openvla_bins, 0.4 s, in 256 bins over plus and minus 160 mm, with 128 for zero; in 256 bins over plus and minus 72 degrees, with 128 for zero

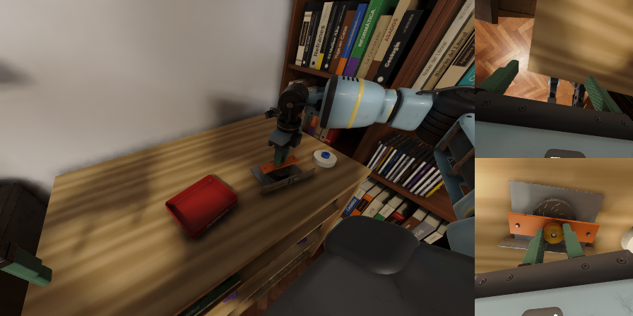R 148 4 591, -1 77 64, 70 -45 55, 30. L -329 190 220, 0 77 64, 82 -37 44, 110. Base. Head -35 40. Camera 445, 0 -77 -64

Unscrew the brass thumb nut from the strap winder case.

128 128 128 128 127 127 2 128 128 128 128 128 128 255 128 128 128 128 128
